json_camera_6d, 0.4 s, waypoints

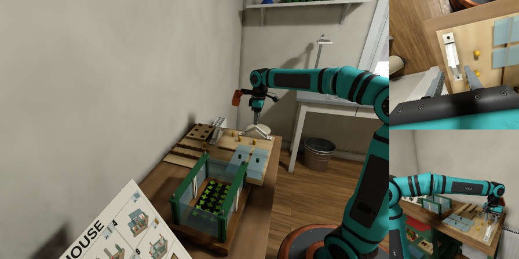R 325 -49 1145, 4 88 47, -39 45 -81, 48. Camera 620, -4 -88 -47
{"arm": {"position": [0.325, -0.049, 1.145], "rotation": [0.920, 0.152, -0.361, -0.390, 0.446, -0.805], "gripper": 0.048}}

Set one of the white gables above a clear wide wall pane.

{"arm": {"position": [0.327, 0.001, 1.171], "rotation": [0.920, 0.152, -0.361, -0.390, 0.446, -0.806], "gripper": 0.048}}
